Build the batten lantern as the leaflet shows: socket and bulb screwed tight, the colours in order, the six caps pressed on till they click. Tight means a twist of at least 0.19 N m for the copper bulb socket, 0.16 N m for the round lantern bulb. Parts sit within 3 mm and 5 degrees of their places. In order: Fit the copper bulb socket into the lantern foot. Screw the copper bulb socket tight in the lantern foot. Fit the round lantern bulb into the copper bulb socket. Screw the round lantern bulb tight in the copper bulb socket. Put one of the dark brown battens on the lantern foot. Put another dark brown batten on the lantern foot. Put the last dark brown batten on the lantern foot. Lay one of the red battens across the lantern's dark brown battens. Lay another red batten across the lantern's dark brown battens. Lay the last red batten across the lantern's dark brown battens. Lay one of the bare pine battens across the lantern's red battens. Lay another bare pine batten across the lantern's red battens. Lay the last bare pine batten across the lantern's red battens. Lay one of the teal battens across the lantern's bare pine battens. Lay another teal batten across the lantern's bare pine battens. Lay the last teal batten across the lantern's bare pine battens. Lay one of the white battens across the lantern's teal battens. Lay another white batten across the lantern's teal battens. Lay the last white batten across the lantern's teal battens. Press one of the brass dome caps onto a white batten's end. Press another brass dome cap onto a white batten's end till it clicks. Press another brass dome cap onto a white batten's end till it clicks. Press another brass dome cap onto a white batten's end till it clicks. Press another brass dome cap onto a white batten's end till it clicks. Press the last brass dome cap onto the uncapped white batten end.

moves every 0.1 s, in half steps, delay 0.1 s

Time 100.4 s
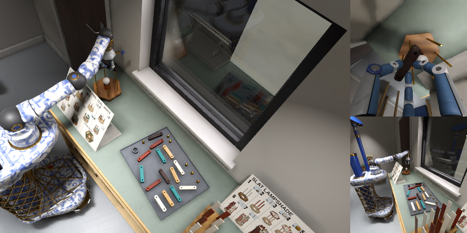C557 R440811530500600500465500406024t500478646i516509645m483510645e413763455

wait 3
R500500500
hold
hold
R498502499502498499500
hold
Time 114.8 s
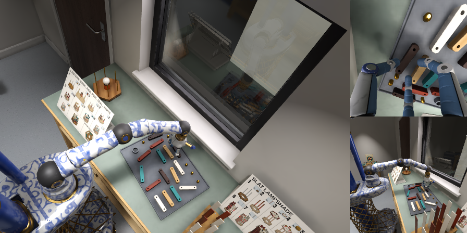C557 R554844406500600500413500451044t500470646i526515646m474515647e478760382

R502514500500504500500t500502500i498499500m503499500
R502528500500508500500t500508500i494496500m508496500
R502534500t500504500i498498500m503499500
R500530500502502500500t500504499i495497499m506497498
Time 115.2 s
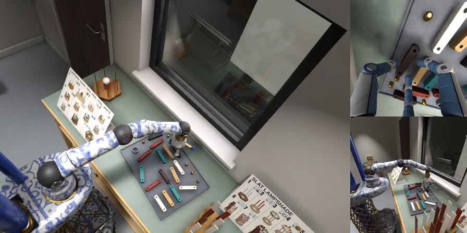C557 R554846406500600500411500454039t500472647i524514646m476514647e479763382

R500520500t500502500i499499500m502499500
R500510500t500504500i497498500m504498500
R500504500i497498501
Rt500499500m503498500
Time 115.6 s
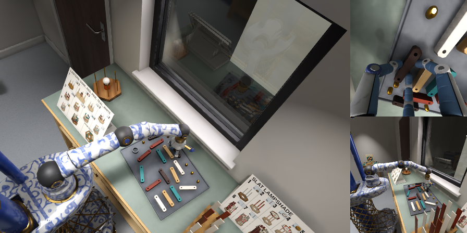C557 R554851407500600501411500455031t500477646i521512646m481512646e480766382

Rt500501500i499500500m501499500
Rt500505498i496497498m504497498
Rt500507498i495497497m505496497
Rt500507497i495496497m506495497
